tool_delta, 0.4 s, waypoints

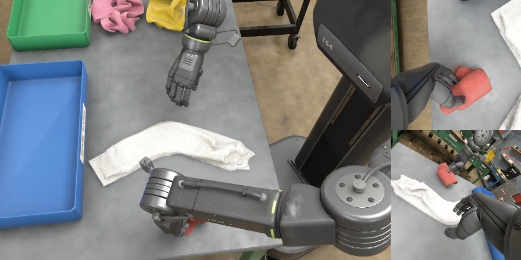R 7 705 536, 0 100 0, -43 0 -90, 40, tips 13 13 104, 17 66 105, 4 66 106, -10 66 102, -23 68 92. L -7 764 277, 48 71 52, 49 -70 52, 29, tips 13 -18 104, 18 -60 105, 3 -60 105, -11 -60 102, -24 -61 91. Base. Camera 1626, 3 85 53, 100 -3 0

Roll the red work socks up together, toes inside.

R500500500500500500501t500499500l500500500 L500500475543500500499t500499500i500501500m500500500r500500500l500499500
